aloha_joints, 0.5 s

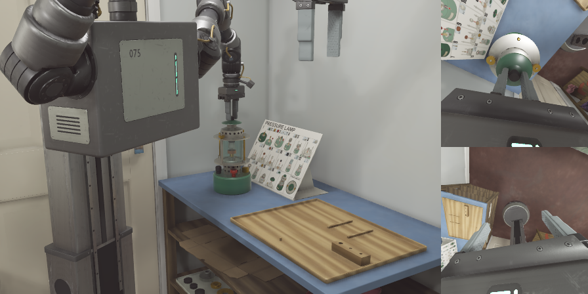R joints 140 -1 -130 69 -76 60 149, 555 -103 605, 0 0 -100, 0 -100 0, 110. L joints 41 126 -126 74 -14 42 -131, -142 802 305, 0 0 -100, -19 -98 0, 27. Torso joints 891. Base. Camera 832 -853 639, -51 83 -23, 85 52 -2
[0.715, 2.204, -2.193, 1.297, -0.248, 0.729, -2.289, 0.25, 2.446, -0.016, -2.262, 1.212, -1.324, 1.048, 2.609, 1.00, 0.891, 0.000, 0.000, 0.000]

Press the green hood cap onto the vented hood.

[0.687, 2.219, -2.171, 1.302, -0.249, 0.750, -2.289, 0.30, 2.446, -0.015, -2.261, 1.213, -1.324, 1.047, 2.609, 1.00, 0.891, 0.000, 0.000, 0.000]
